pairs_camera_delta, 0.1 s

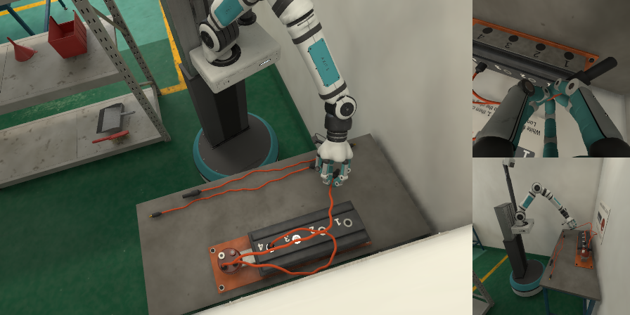R 317 79 883, 5 91 40, 87 16 -47, 8, tips 0 -7 141, 10 -7 144, 9 10 144, -10 11 145, -10 -6 144. Base. Camera 1828, -9 -44 -89

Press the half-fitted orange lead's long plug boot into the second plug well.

position x=-15 y=+6 z=-26 rotation rx=-9.4 ry=-7.8 rz=-3.0 grip=+5 thumb thumb_x=+0 thumb_y=+14 thumb_z=-10 index index_x=-27 index_y=+13 index_z=-24 middle middle_x=-20 middle_y=-25 middle_z=-23 ring ring_x=+21 ring_y=-25 ring_z=-25 little little_x=+26 little_y=+12 little_z=-23
